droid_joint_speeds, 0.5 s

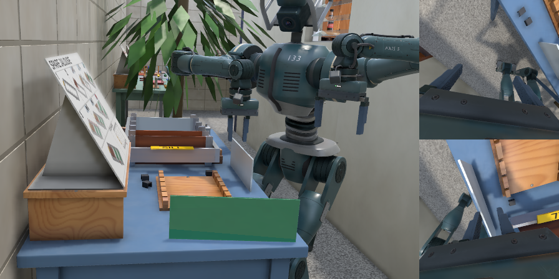R joints 92 6 -91 93 -87 90 38, 389 58 140, -2 -1 -100, 76 -64 -1, 34. L joints -13 106 24 122 108 -91 37, 338 362 224, 0 1 -100, 0 -100 -1, 110. Torso joints 363. Base. Camera 1347 874 417, -70 -68 -22, -71 71 5

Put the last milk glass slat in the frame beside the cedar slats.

[-0.01, -0.31, 0.00, -0.35, 0.00, 0.00, -0.18, 0.69, 0.00, 0.00, 0.00, 0.00, 0.00, 0.00, 0.00, 0.00, 0.000, 0.000, 0.000, 0.000]
